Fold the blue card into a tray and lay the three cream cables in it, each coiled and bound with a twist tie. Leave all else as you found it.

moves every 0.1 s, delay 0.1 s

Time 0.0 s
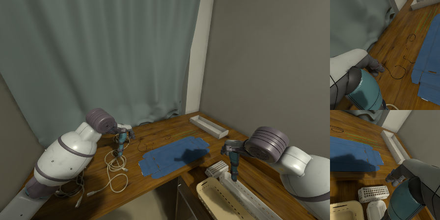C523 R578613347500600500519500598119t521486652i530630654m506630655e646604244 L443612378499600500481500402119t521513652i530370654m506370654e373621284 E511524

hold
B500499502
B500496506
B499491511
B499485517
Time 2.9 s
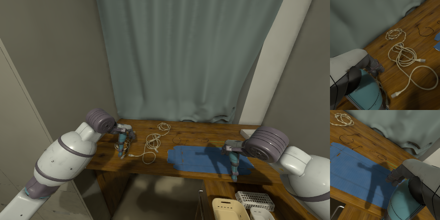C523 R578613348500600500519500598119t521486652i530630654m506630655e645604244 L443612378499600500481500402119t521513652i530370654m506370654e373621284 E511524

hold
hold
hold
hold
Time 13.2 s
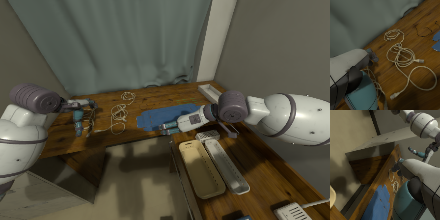C539 R520604345484577562405504470119t522455630i530659630m506660631e657560280 L398606354500600499513499401119t522545630i530340631m506340631e362615243 E491540

L526512521497512497500e510500521
L533512525497514497500e511498525
L539513528498516496500e514498528
L545513530498518495500e518498532
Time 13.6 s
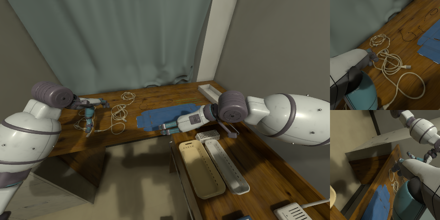C540 R520604345484577562405504470119t522455630i530659630m506660631e657560280 L410611362503600494495494400119t522545630i530340631m506340631e367615252 E491540

L551513532498520495500e520496535
L556511533499521495500e522493539
L560509533499522495500e524490541
L563508533500523495500e526487542
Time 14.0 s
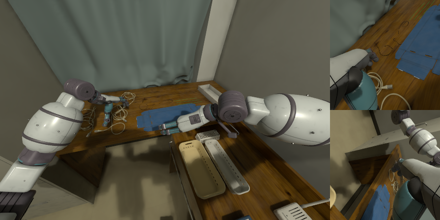C540 R520604345484577562405504470119t522455630i530659630m506660631e657560280 L430616375507599489467491406119t522545630i530340631m506340631e375613267 E491540

L565505532501523496500e528483543
L566504530502522496500e529480542
L565502529502521497500e529477541
L563501527503520497500e530475540
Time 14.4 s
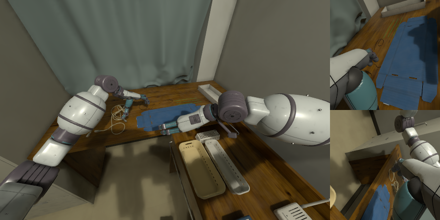C540 R520604345484577562405504470119t522455630i530659630m506660631e657560280 L457619388508599485438493422119t522545630i530340631m506340631e386606286 E491540

L560499525504519498500e530473537
L556497524504518498500e529471534
L551496523504516499500e529470532
L545497521505514499500e527471528
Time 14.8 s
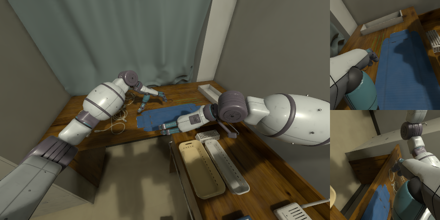C540 R520604345484577562405504470119t522455630i530659630m506660631e657560280 L482619399506599487418497443119t522545630i530340631m506340631e399594302 E491540

L540494520506512500500e526470524
L534494519506510500500e524471521
L529494517505509501500e522473518
L523495516505508501500e519476515
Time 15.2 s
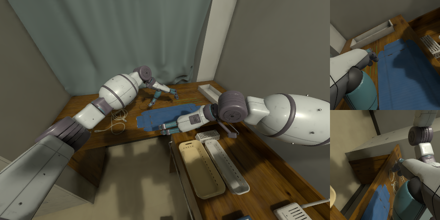C540 R520604345484577562405504470119t522455630i530659630m506660631e657560280 L499617408503600492409500459119t522545630i530340631m506340631e411582313 E491540

L519493514505506501500e517479512
L514494512504504501500e513483509
L510496509503503501500e510487507
L507497506502502500500e507491504
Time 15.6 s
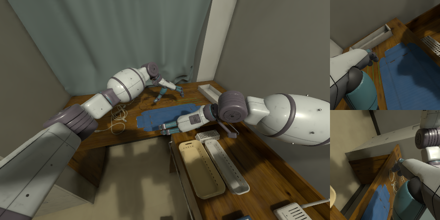C540 R520604345484577562405504470119t522455630i530659630m506660631e657560280 L507615414501600498405500468119t522545630i530340631m506340631e419572318 E491540

L503497504502501500500
hold
hold
L500500500
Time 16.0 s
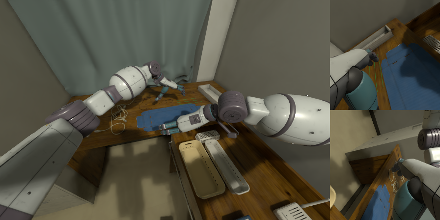C540 R520604345484577562405504470119t522455630i530659630m506660631e657560280 L509614416501600500405501470119t522545630i530340631m506340631e421570320 E491540

hold
R500501500 L501501500e502505500
R500508499e499520499 L501510499499500500500e509528498
R500518499499500500500e497541498 L500520499e517552497
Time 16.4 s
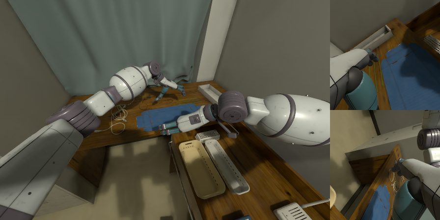C540 R520604345484577562405504470119t522455630i530659630m506660631e657560280 L509614416501600500405501470119t522545630i530340631m506340631e421570319 E491540

R500525500e496553498 L500528499e520562496
R500521502e496551498 L500522501e519554497
R500515501e495545498 L500514501e518543499
R500506500502501500500e495534498 L499503501501500501500e517528499
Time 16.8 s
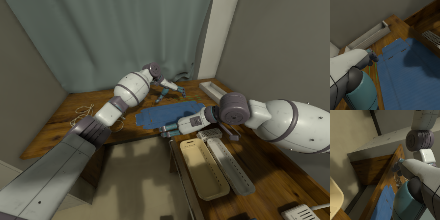C540 R520604342484578561405504470119t522455630i530659630m506660631e656569276 L510615412501600499405501470119t522545630i530340631m506340631e428583314 E491540

Re496519498 L500497500e512513499
Le506502499
hold
R500501500
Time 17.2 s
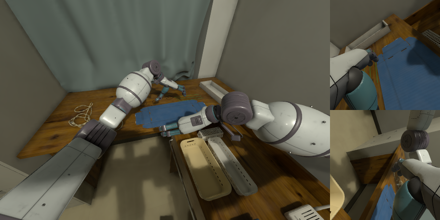C539 R521602342484576563404504471119t522455630i530659630m506660631e655576275 L510612412501600500405500470119t522545630i530340631m506340631e433588314 E491540

hold
L498511502
L496525505500501500500
L496534506
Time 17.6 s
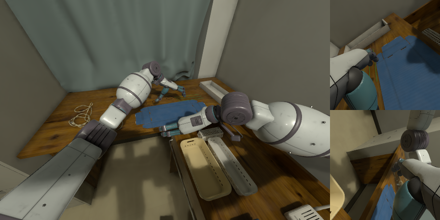C539 R521602342484576563404504471119t522455630i530659630m506660631e655576275 L509615413500600500405500470119t522545630i530340631m506340631e433589314 E491540

L496531506
L498524504
L499517502
L500513500
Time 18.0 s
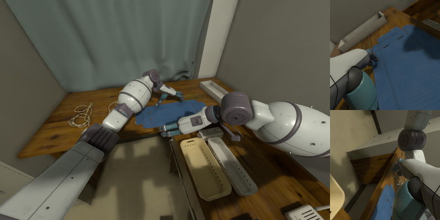C540 R521602341484576563404504471119t522455630i530659630m506660631e655576275 L508627415500600500404500471119t522545630i530340631m506340631e435592312 E491540

L500512500
L500509500
hold
Lt500499501
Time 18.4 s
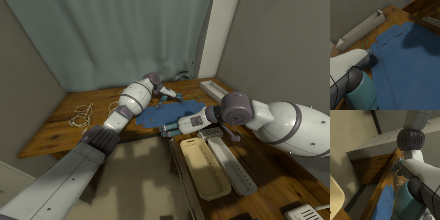C539 R521602342484576563404504471119t522455630i530659630m506660631e655576275 L508629415501600500404501471119t521545629i530340631m505339631e436594312 E491540

hold
hold
R500508503 L500506496m500500502
R500519506 L500507491
R499526508 L500507487500501500500m501501502
